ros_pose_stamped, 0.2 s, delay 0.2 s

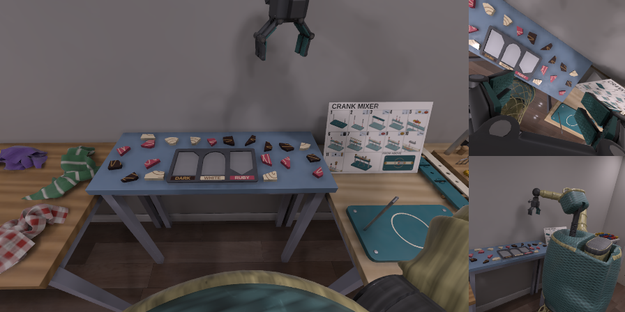R 664 -314 391, 0 0 -100, -1 -100 0, 112. Head -16 44. Camera 129 -23 566, 69 -20 -69, -28 -96 0
pose: {position: {x: 0.6642, y: -0.3143, z: 0.3913}, orientation: {x: 1.000, y: -0.005, z: 0.000, w: 0.000}}
gripper: {position: 0.1119}
head: {pan: -0.281, tilt: 0.763}

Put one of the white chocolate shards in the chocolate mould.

pose: {position: {x: 0.6624, y: -0.3219, z: 0.3511}, orientation: {x: 0.999, y: -0.030, z: -0.011, w: -0.003}}
